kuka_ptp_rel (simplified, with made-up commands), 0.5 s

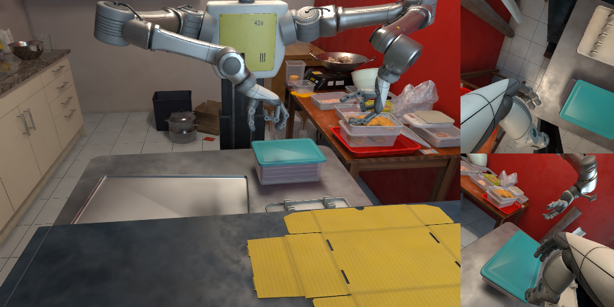R joints 88 50 -90 126 86 -35 1, 492 23 195, 0 1 -100, -5 100 1, 66, tips 12 10 134, 26 92 136, 7 92 135, -11 44 71. L joints 61 92 -64 126 117 -78 108, 432 311 216, -45 -74 -50, -15 -49 86, 59, tips 12 -13 134, 26 -88 136, 7 -88 135, -11 -44 71. Torso joints 843. Base. Camera 1420 -133 614, -87 4 -48, 5 100 -1

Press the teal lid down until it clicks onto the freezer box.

R: PTP_REL {A1 0.32, A2 2.83, A3 1.31, A4 -0.21, A5 5.57, A6 -1.36, A7 -5.21}
R: GRIP(65.6)
